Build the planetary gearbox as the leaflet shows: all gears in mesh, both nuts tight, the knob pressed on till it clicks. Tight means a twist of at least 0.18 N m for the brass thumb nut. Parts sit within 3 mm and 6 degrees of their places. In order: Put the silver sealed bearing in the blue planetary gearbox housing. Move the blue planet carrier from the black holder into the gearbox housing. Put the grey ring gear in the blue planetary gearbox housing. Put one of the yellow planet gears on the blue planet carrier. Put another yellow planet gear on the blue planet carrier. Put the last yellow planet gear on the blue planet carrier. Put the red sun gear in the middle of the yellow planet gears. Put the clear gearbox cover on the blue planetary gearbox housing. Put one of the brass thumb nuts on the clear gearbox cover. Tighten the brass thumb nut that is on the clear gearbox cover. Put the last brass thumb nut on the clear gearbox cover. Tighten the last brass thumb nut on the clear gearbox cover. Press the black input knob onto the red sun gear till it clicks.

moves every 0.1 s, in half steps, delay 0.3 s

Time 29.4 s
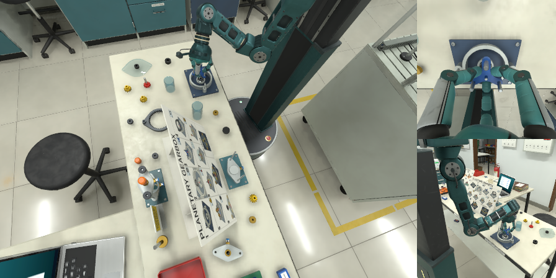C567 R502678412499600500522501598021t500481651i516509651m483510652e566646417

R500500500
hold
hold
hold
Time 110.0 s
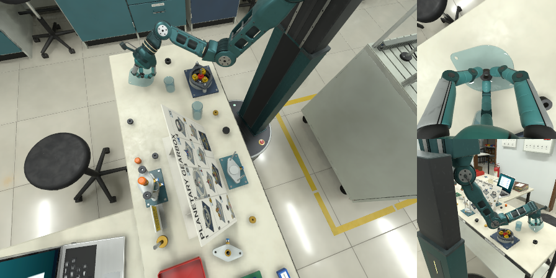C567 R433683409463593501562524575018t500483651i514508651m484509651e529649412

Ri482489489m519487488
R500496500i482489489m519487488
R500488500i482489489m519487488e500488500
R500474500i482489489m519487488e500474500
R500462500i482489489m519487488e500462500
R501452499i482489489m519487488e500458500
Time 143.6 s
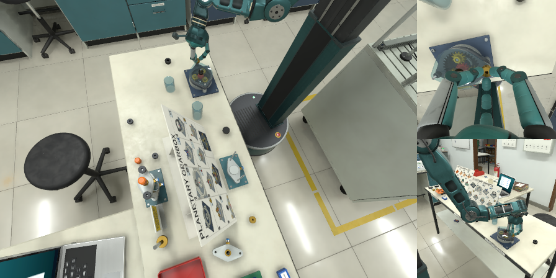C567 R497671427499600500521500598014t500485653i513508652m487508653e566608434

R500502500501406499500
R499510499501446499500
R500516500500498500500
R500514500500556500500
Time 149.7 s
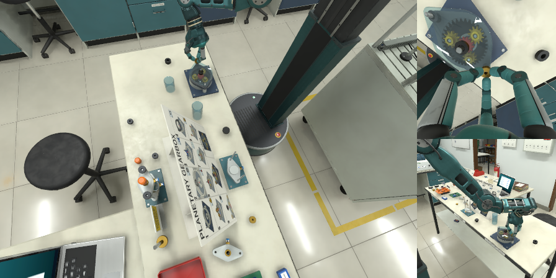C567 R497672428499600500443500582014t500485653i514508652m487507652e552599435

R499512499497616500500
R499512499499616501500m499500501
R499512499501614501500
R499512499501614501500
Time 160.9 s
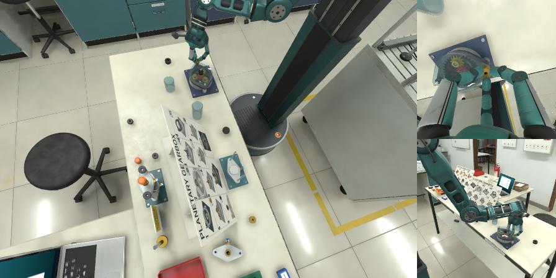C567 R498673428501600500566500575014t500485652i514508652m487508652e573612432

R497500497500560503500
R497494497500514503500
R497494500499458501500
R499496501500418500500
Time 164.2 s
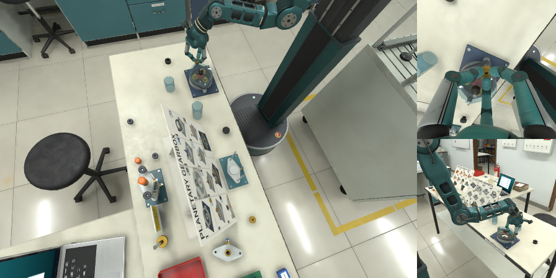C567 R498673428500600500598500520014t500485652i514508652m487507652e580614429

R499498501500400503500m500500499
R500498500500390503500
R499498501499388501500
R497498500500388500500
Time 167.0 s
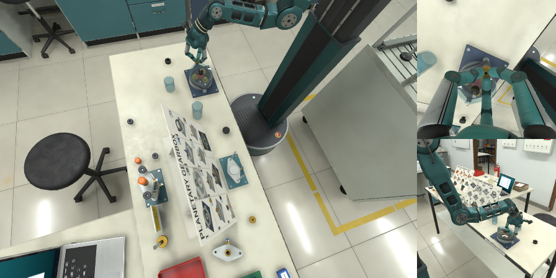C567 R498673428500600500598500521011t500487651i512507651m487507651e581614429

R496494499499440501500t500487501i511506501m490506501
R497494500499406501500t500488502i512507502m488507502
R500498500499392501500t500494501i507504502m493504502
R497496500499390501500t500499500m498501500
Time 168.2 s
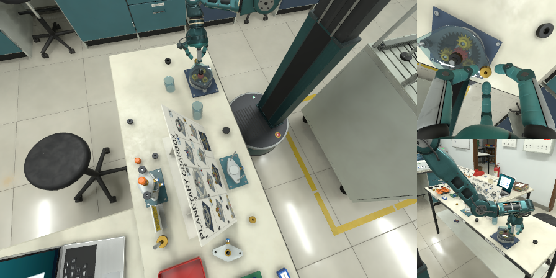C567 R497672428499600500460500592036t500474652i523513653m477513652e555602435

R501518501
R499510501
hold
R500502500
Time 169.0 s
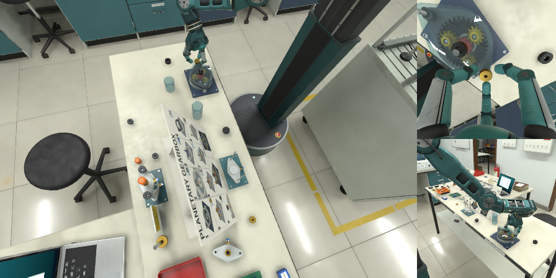C567 R497676427500600500441500581036t500474652i523513653m477513652e550597434

Rt500510500i490494499m508495500
Rt500503499i495497498m504498499
Rt500512495i483490492m516491492
Rt500523487i472484480m528484480
Rt500530481i465480471m536479471
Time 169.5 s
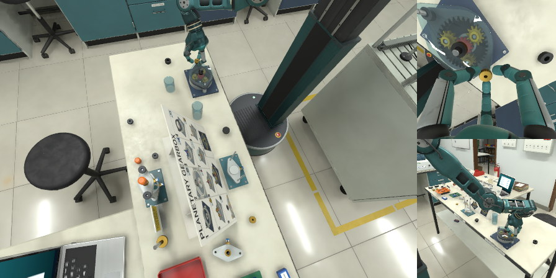C567 R497676427500600500441500581024t500479653i516510652m482510652e549597434

R500498500500518500500m534480471
R500498500500556500500i467481472m534480472
R500498500499586501500t500528482
R501498501499600501500
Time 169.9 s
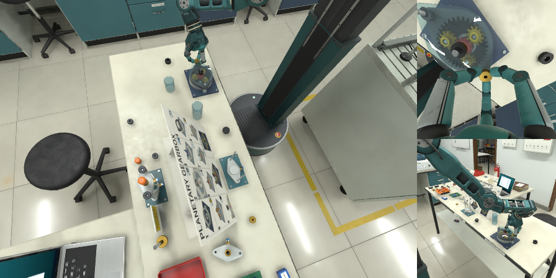C567 R497676427500600500445500584018t500481651i514508650m484509651e550598435

R501498499499602501500
R501498499500602500500
R501498499500602500500
R501498496499604501500
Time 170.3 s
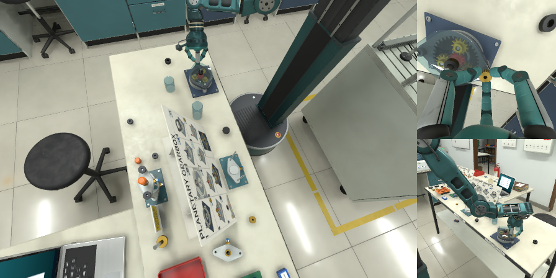C567 R497676428500600500507500600018t500482651i513508650m484509651e563606435

R503498494499604501500i470482475m535479471
R503498494499604501500
R502498491499586501500i472484476m536478470
R498500490500548503500i472484477m536478469
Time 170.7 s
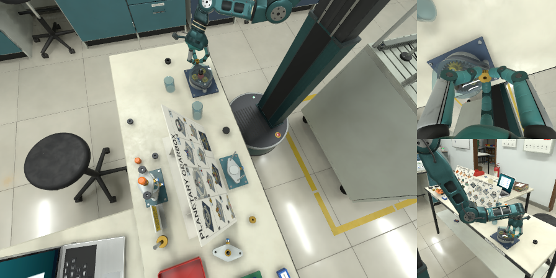C567 R497676429500600500572500570018t500482650i511506649m482510651e575612432

Rm536478470
Rm536477470
Rm536477470
R497500489500510500500m536477470
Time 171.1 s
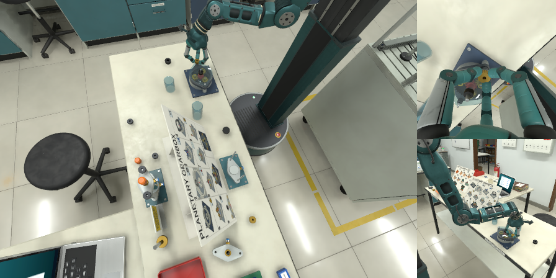C567 R498676429499600500593501538018t500481650i511506649m482510651e580614430

R497500489500530500500i473485478m535477470
R497500489500538500500t499528483i473485478m535476470
R495498487500526500500t499528483m535476470
R495500490t499528483i471484477m536476468
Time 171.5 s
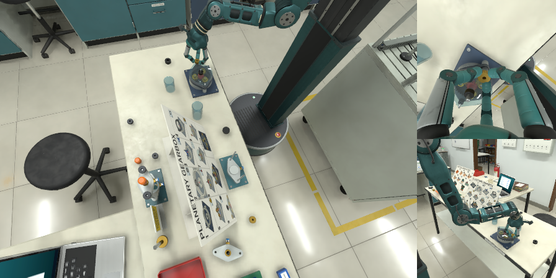C567 R498676429500600500595501530018t500481650i511506649m482510651e580614430

Rt499527483m535476468
Rt499527483m535476468
Rt500516492i482490489m522485486
Rt500502499i498499499m502498499
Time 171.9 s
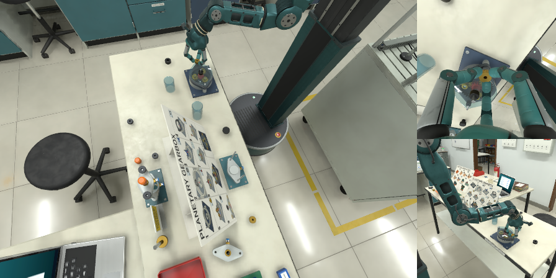C567 R498676428500600500598500519018t500482650i512507650m483510651e581614429

Rt500499500i501500500m499500500
Rt500498500m499501500
Rt500498500i500500499m499501500
R500502497t500497500m498501500
Rt500499500
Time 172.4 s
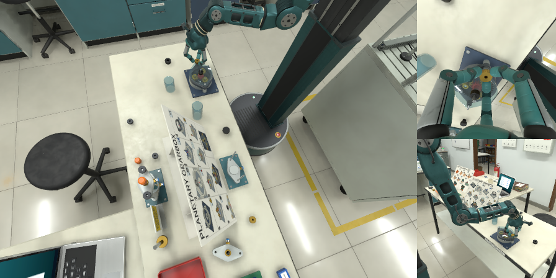C567 R497676428499600499598501519023t500481650i516509651m481511652e581614429

Rm499500500
hold
Ri497498499
hold
Ri496498498
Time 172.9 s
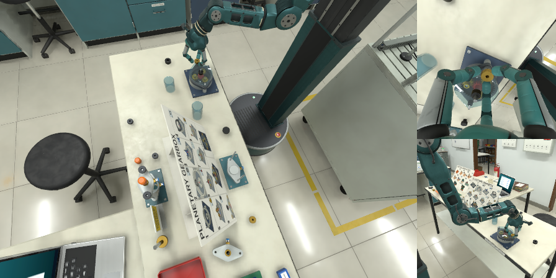C567 R497676428499600500598501519027t500479650i517510651m479512652e581614429

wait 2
R501498499i496498498
R501494499
R501486499i496497498
R499478499
R498466496499498504500
R501458490499494510500t500499500i503502501
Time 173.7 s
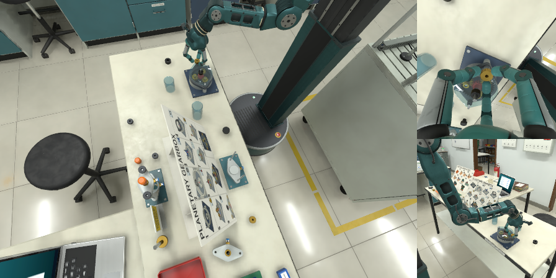C567 R497675428500600500598500519026t500479650i517510650m479512652e581614429

R500458476498486514500t500497501i507504503m499501500
R500466462499480518500t500496501i508505503
R498476452499476521500t500497502m498501501
R498484446499472521500t500498501i504502501
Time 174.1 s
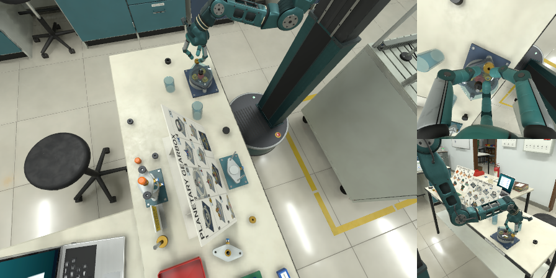C567 R497667425493600498597507524027t500478651i516509650m479512652e584615428

R495490441498470520500i502501501
R495494438499470518500t500499500
R493498437501470517500
R493498437501470514500
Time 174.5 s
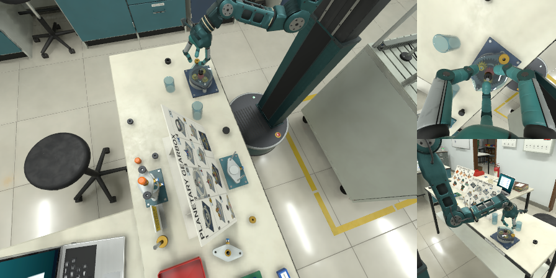C567 R496663414479598496588521542035t500475652i522513652m477513653e589616427

R496500442502474513500
R497500451502480513500
R497500465500486508500
R498500476499492504500
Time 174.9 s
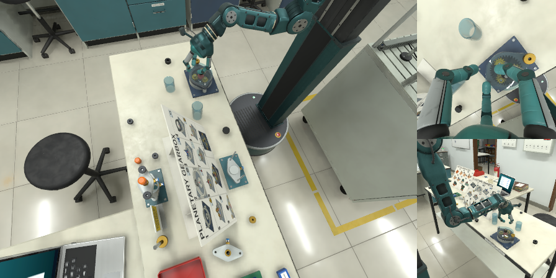C567 R494662401470595492575529559036t500474652i523513652m477513653e590616426

hold
R500500497500498500500
hold
hold
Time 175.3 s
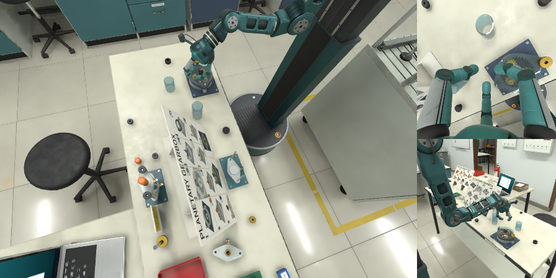C567 R494662395467594490570532564036t500474652i523513652m477513653e590616425

R500500500
B500500505
B500500515
B500500528
R500500497 B500500539
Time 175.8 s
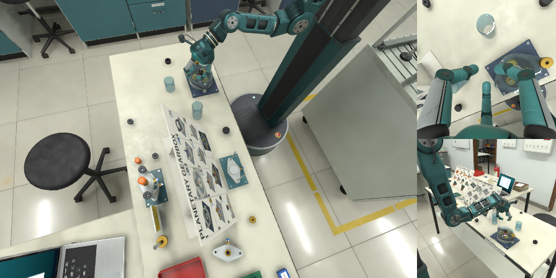C567 R494662395467594490569532565036t500474652i523513652m477513653e590616425

R501500496 B500500548
B500500557
B500500565
B500500572
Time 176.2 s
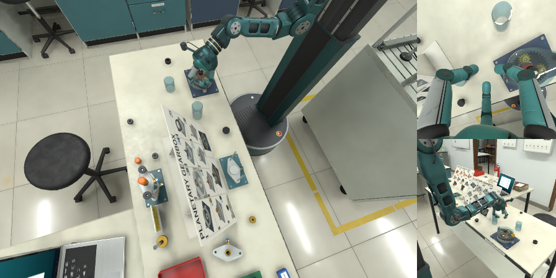C567 R499662382468594486562532572036t500474652i523513652m477513653e591616422

R502500499 B500500577
B500500581
B500500583
B500500583
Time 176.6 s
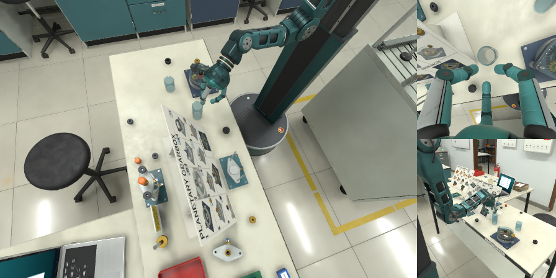C567 R513662358471594480547532583036t500474652i523513652m477513653e595616416

B500500582
B500500579
B501500575
B501500568
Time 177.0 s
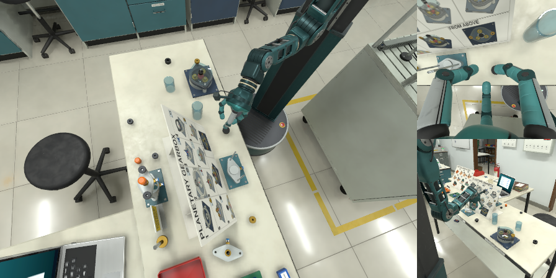C567 R535662334477594474526532591036t500474652i523513652m477513653e601616410

B500500561
R498500500 B500500552
B500500543
B500500533
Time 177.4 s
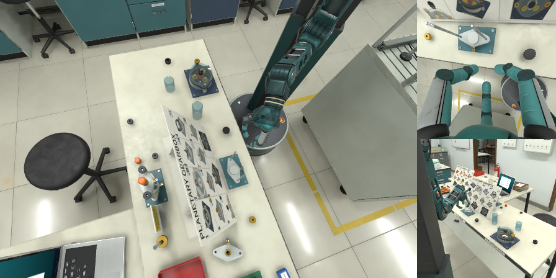C567 R557662319483594470507532595036t500474652i523513652m477513653e607616406

R498500502 B500500522
B501500510
B506500502
R498500500 B516500499
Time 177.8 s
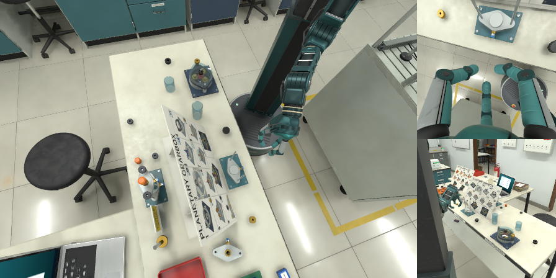C567 R569662313486594468497532595036t500474652i523513652m477513653e610616405

B530500500
B543500501
B554500502
B561500502
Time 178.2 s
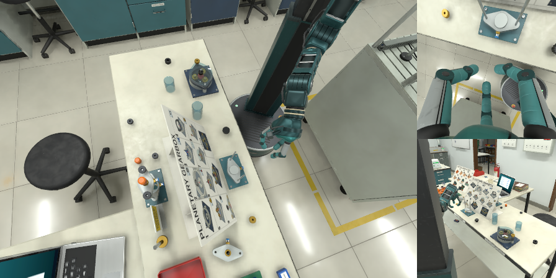C567 R568661308486594468497532595036t500474652i523513652m477513653e608616399

B564500502
B564500502
B561500501
B554500501
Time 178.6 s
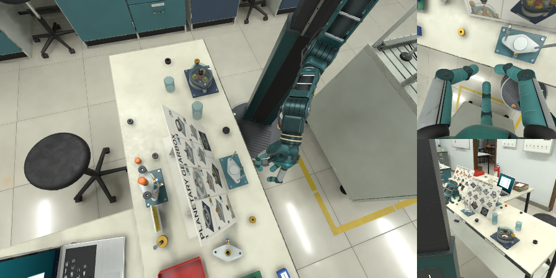C567 R561662283486594468496532595036t500474652i523513652m477513653e602616376

B545500501
B533500501
B519500500
hold
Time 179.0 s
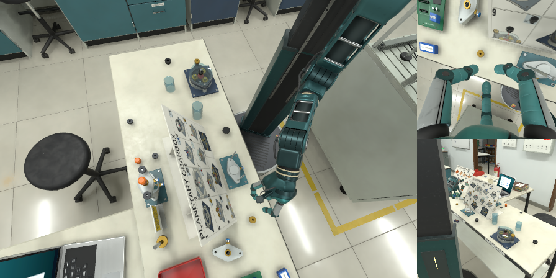C567 R555662261486594468496531595036t500474652i523513652m477513653e595616354

hold
hold
hold
hold
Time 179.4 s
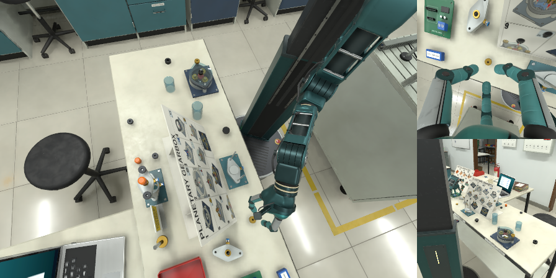C567 R555662256486594468496532595036t500474652i523513652m477513653e594616349

hold
hold
hold
hold
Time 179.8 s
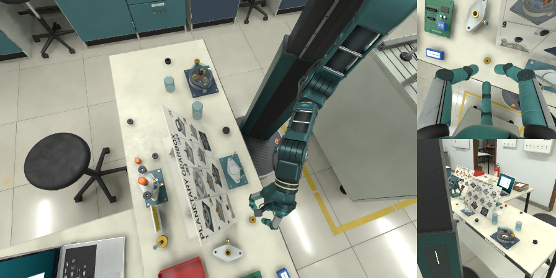C567 R554662256486594468496532595036t500474652i523513652m477513653e594616349

R502506502500498502500t500498500i502501500m499501500
R502516498500494502500
R506524498502486504500t500499500
R506528498502482506500
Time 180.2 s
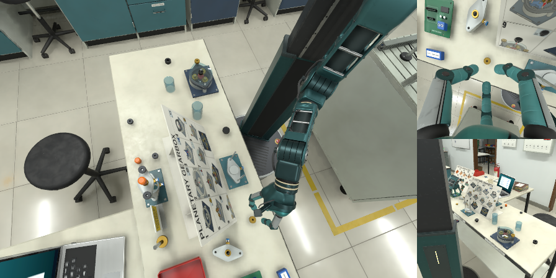C567 R554662257486594468495532595036t500473652i523513652m477513653e594616349

R508532500502478506500
R508532502502480506500
R506526502502484506500
R504518500502490504500
